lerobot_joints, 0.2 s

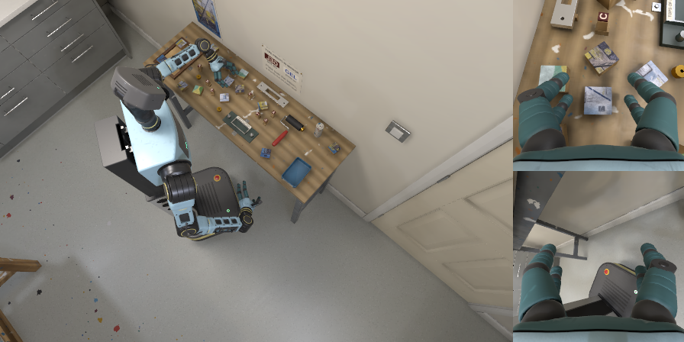R joints -20 12 5 72 85 -62 27, 301 -174 692, 33 77 -54, 36 -63 -69, 112, tips 19 -66 131, 19 66 131, -19 66 131, -19 -66 131. L joints -14 38 22 90 78 -79 14, 410 408 872, 36 -52 -77, -82 -58 0, 79, tips 19 47 131, 19 -48 131, -19 -48 131, -19 49 131. Torso joints 785. Base. Camera 269 -622 2324, 6 32 -95, 94 -34 -5
{"right_j1.pos": -20.3, "right_j2.pos": 12.3, "right_j3.pos": 4.8, "right_j4.pos": 72.0, "right_j5.pos": 85.4, "right_j6.pos": -61.8, "right_j7.pos": 27.2, "right_grip.pos": 100, "right_thumb_x.pos": 18.6, "right_thumb_y.pos": -65.9, "right_thumb_z.pos": 131.1, "right_index_x.pos": 18.6, "right_index_y.pos": 65.8, "right_index_z.pos": 131.2, "right_middle_x.pos": -18.6, "right_middle_y.pos": 65.8, "right_middle_z.pos": 131.2, "right_ring_x.pos": -18.6, "right_ring_y.pos": -65.8, "right_ring_z.pos": 131.2, "left_j1.pos": -14.4, "left_j2.pos": 38.3, "left_j3.pos": 22.2, "left_j4.pos": 90.1, "left_j5.pos": 78.4, "left_j6.pos": -78.8, "left_j7.pos": 14.3, "left_grip.pos": 71, "left_thumb_x.pos": 18.6, "left_thumb_y.pos": 47.4, "left_thumb_z.pos": 131.5, "left_index_x.pos": 18.6, "left_index_y.pos": -48.0, "left_index_z.pos": 131.2, "left_middle_x.pos": -18.6, "left_middle_y.pos": -48.0, "left_middle_z.pos": 131.3, "left_ring_x.pos": -18.6, "left_ring_y.pos": 48.6, "left_ring_z.pos": 131.5, "t1.pos": 785.0, "forward.pos": 0.0, "left.pos": 0.0, "turn_left.pos": 0.0}

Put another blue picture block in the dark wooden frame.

{"right_j1.pos": -20.3, "right_j2.pos": 12.3, "right_j3.pos": 4.8, "right_j4.pos": 72.0, "right_j5.pos": 85.4, "right_j6.pos": -61.8, "right_j7.pos": 27.2, "right_grip.pos": 100, "right_thumb_x.pos": 18.6, "right_thumb_y.pos": -65.8, "right_thumb_z.pos": 131.2, "right_index_x.pos": 18.6, "right_index_y.pos": 65.7, "right_index_z.pos": 131.2, "right_middle_x.pos": -18.6, "right_middle_y.pos": 65.7, "right_middle_z.pos": 131.2, "right_ring_x.pos": -18.6, "right_ring_y.pos": -65.7, "right_ring_z.pos": 131.2, "left_j1.pos": -13.4, "left_j2.pos": 37.7, "left_j3.pos": 20.8, "left_j4.pos": 87.3, "left_j5.pos": 78.0, "left_j6.pos": -77.6, "left_j7.pos": 11.8, "left_grip.pos": 55, "left_thumb_x.pos": 18.6, "left_thumb_y.pos": 39.7, "left_thumb_z.pos": 131.4, "left_index_x.pos": 18.6, "left_index_y.pos": -39.9, "left_index_z.pos": 131.2, "left_middle_x.pos": -18.6, "left_middle_y.pos": -39.8, "left_middle_z.pos": 131.3, "left_ring_x.pos": -18.6, "left_ring_y.pos": 40.3, "left_ring_z.pos": 131.4, "t1.pos": 785.0, "forward.pos": 0.0, "left.pos": 0.0, "turn_left.pos": 0.0}
